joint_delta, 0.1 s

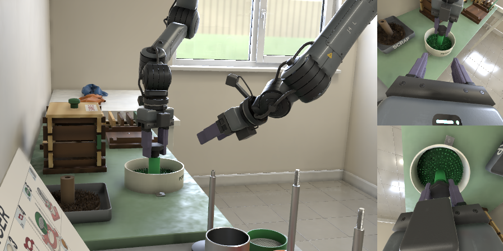R joints 4 16 -62 81 -29 -67 -27, 222 -28 916, 0 -1 -100, 90 44 0, 42. L joints -51 10 5 95 -49 4 151, 112 139 997, 46 -70 -55, -83 -55 0, 60. Torso joints 771. Base. Camera 450 1147 1231, -26 -95 -20, -97 26 4

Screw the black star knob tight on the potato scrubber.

R443482558511598481620490 L499500500500500501500500
